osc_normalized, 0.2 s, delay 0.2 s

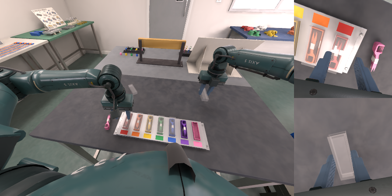R 587 -191 78, -1 0 -100, 6 -100 0, 30. L 346 185 73, 1 -1 -100, -17 98 -1, 44. Base. Head 13 46. Camera 108 18 468, 68 16 -72, 22 -97 0

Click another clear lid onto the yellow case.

[0.000, 0.000, 0.000, 0.000, 0.000, 0.000, 0.62, -0.027, 0.147, -0.042, 0.004, -0.007, 0.043, 0.21, 0.000, 0.000, 0.000, 0.000, 0.000]
